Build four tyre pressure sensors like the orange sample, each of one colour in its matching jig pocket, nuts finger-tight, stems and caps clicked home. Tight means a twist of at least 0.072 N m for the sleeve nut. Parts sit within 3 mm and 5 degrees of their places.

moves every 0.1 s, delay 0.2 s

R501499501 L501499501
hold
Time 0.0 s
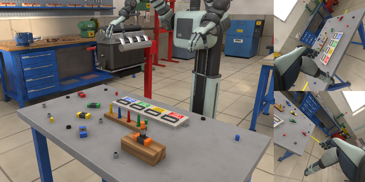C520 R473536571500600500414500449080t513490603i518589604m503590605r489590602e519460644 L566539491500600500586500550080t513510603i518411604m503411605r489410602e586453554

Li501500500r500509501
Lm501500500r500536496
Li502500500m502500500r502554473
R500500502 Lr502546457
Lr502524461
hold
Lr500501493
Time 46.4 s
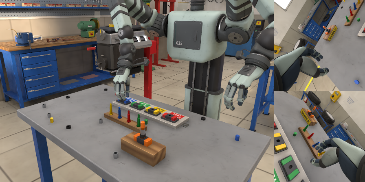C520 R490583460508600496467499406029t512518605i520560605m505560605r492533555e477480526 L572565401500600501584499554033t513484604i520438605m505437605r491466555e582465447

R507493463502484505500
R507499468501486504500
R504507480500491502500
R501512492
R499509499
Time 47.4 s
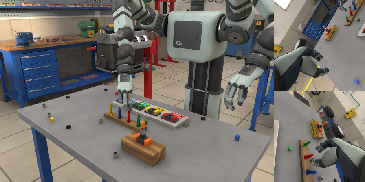C520 R493584440501600500496500400029t512518605i520560605m505560605r492533555e484485515 L572565401500600501584499554033t513484604i520438605m505437605r491466555e582465447

R500499502
hold
R499499502
hold
R500499502
hold
R501503502t500504500i500496500m500497500
R502510502t500505500i500495500m500496500
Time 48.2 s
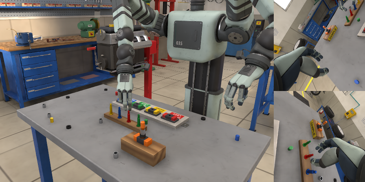C520 R493584440501600500496500400029t512518605i520560605m505560605r492533555e484485515 L572565401500600501584499554033t513484604i520438605m505437605r491466555e582465447

R502519502t500505500i500494500m500496500
R501526501t500505500i500494500m500496500
R500525501t500504500i500494500m500496500
R499518501t500504500i500494500m500496500
R500509501t500505500i500494500m500496500
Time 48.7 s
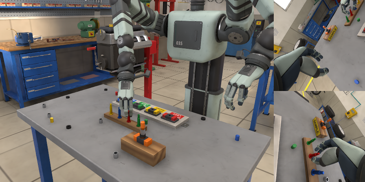C520 R493593440501600500496501400016t512525605i520553606m505555605r492533555e483491511 L572565401500600501584499554033t513484604i520438605m505437605r491466555e582465447

Rt500505500i500494500m500496500
R501500502t500505500i499494500m500496500
Rt500505500i499494500m500496501
Rt500505500m500496500
Rt500502499m500499500
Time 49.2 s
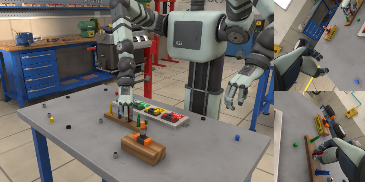C520 R494596440501600500496500400004t512531605i520545606m505549605r492533555e483493511 L572565401500600501584499554033t513484604i520438605m505437605r491466555e582465447

Rt501506497i499496498m500498498r500500499
Rt501509497m500497498r500500497
R500495502t501510497m500496498
R501486502
R508478502500498500500r500500498
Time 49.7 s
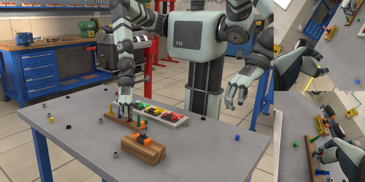C520 R493596440501600500496500400001t512531604i519541605m505548605r492534554e483493511 L572565401500600501584499554033t513484604i520438605m505437605r491466555e582465447

R519475503500493500500m500495498r500500498
R532479505500487501500
R544486507500483500500i501501500r500500498e509490498
R552492507500481500500e510494495
R553494507500480500500
